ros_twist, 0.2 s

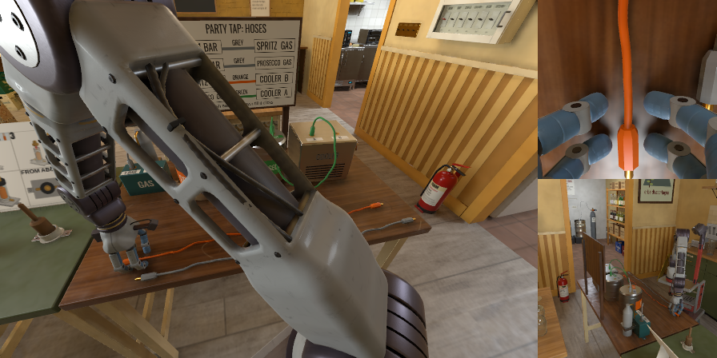R 770 263 14, 0 1 -100, -95 33 0, 26, tips 18 -21 146, 18 20 146, -18 21 146, -18 -21 146. Base. Head -35 38. Camera 299 141 547, 65 -45 -62, -57 -82 0

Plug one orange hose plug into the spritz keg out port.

twist: {linear: {x: 0.000, y: 0.000, z: 0.000}, angular: {x: 0.00, y: 0.00, z: 0.00}}
gripper: {position: 0.021}
thumb: {thumb_x: 0.000, thumb_y: 0.018, thumb_z: 0.003}
index: {index_x: 0.000, index_y: -0.029, index_z: -0.003}
middle: {middle_x: 0.000, middle_y: -0.027, middle_z: -0.002}
ring: {ring_x: 0.000, ring_y: 0.025, ring_z: -0.002}
cmd_vel: {linear: {x: 0.000, y: 0.000}, angular: {z: 0.00}}
head: {pan: 0.00, tilt: 0.00}
